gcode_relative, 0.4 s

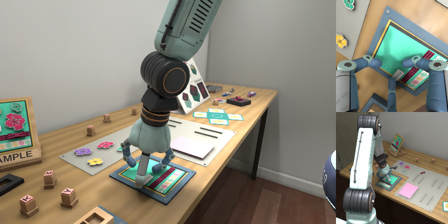R 473 136 13, 24 -3 -97, -96 15 -24, 48, tips 0 -32 132, 27 16 133, -29 16 132. Base. Camera 247 502 308, 38 -87 -31, -91 -41 2

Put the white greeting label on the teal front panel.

G91 G1 X0.1 Y0.6 Z10.1 A0.0 B0.0 C0.0 S49.2
M100 (middle) 7.1 -4.2 -2.6
